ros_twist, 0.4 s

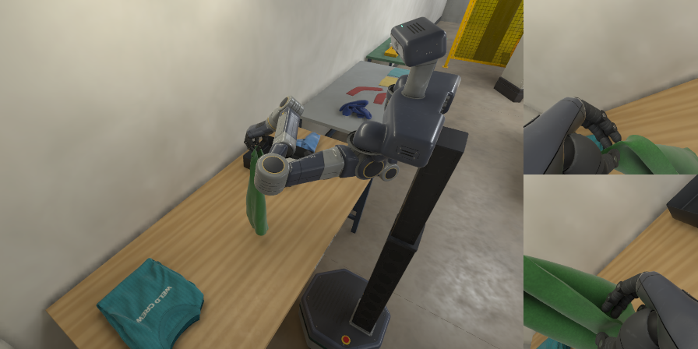R 442 151 1124, 41 86 -29, 82 -49 -30, 25, tips 15 27 124, 24 68 125, 6 68 125, -10 40 66, -21 39 59. L 497 199 1327, 8 3 -100, -94 -34 -8, 4, tips 12 -40 122, 23 -60 125, 6 -58 125, -10 -43 56, -22 -42 51. Base. Camera -59 973 1987, 43 -63 -64, -83 -56 0

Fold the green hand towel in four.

right_twist: {linear: {x: 0.000, y: 0.000, z: 0.000}, angular: {x: 0.00, y: 0.00, z: 0.00}}
right_gripper: {position: 0.016}
right_thumb: {thumb_x: 0.001, thumb_y: 0.009, thumb_z: -0.003}
right_index: {index_x: 0.000, index_y: -0.007, index_z: 0.000}
right_middle: {middle_x: 0.000, middle_y: -0.007, middle_z: 0.000}
right_ring: {ring_x: 0.000, ring_y: 0.000, ring_z: -0.001}
right_little: {little_x: 0.000, little_y: 0.000, little_z: -0.003}
left_twist: {linear: {x: 0.000, y: 0.000, z: 0.000}, angular: {x: 0.00, y: 0.00, z: 0.00}}
left_gripper: {position: 0.000}
left_thumb: {thumb_x: 0.000, thumb_y: 0.000, thumb_z: 0.000}
left_index: {index_x: 0.000, index_y: 0.000, index_z: 0.000}
left_middle: {middle_x: 0.000, middle_y: 0.000, middle_z: 0.000}
left_ring: {ring_x: 0.000, ring_y: 0.000, ring_z: 0.000}
left_little: {little_x: 0.000, little_y: 0.000, little_z: 0.000}
cmd_vel: {linear: {x: 0.000, y: 0.000}, angular: {z: 0.000}}
